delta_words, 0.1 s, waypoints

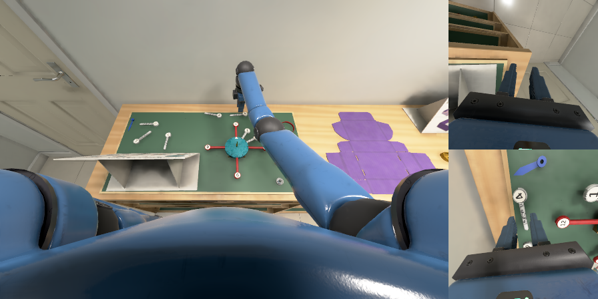R 90 635 610, 0 100 0, 12 0 -99, 28. L -572 596 106, -42 90 14, -91 -41 -8, 28. Base. Head 0 62. Camera 710, 0 88 47, 100 0 0

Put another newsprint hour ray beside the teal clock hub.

R down 47 away 2 tipaway 0 L down 1 B500500500 E497499
